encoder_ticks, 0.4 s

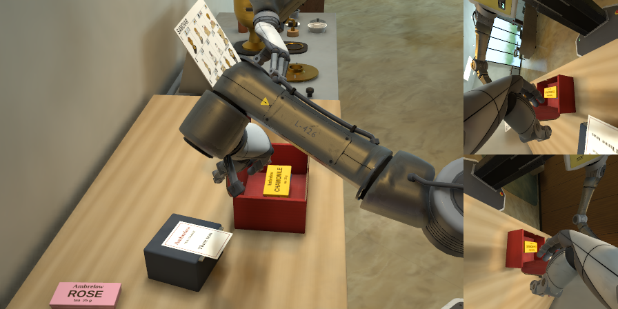R joints 84 56 -114 69 -6 60 18, 701 -194 981, 41 41 -81, -71 71 0, 52, tips 13 17 134, 25 85 135, 6 85 135, -12 85 131. L joints 50 44 -28 81 106 -87 -113, 702 203 981, 41 -42 -81, 71 70 0, 51, tips 13 -17 134, 25 -84 135, 6 -85 135, -11 -85 131. Torso joints 761. Base. Camera 563 984 1493, 16 -84 -51, -99 -16 -4
3006,2685,751,2828,1978,2726,2256,52,13,17,134,25,85,135,6,85,135,-12,85,131,2617,2550,1733,2966,3248,1060,767,51,13,-17,134,25,-84,135,6,-85,135,-11,-85,131,761,0,0,2048

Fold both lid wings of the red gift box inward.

2999,2662,756,2806,1982,2721,2254,41,14,22,134,25,80,135,6,80,135,-12,80,131,2626,2531,1725,2946,3238,1065,763,41,14,-22,134,25,-79,135,6,-80,135,-11,-80,131,761,0,0,2048
